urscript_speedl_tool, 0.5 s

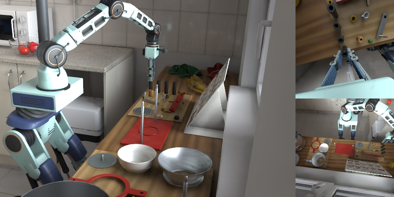R 39 565 1907, 0 100 1, -26 1 -97, 21. Base. Camera 663, 1 34 94, 100 -3 0

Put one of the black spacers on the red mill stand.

speedl(in_tool([0.061, 0.179, -0.123, 0.00, 0.00, 0.00]), a=5)
rq_move(234)
set_base([0.000, 0.000, 0.000])
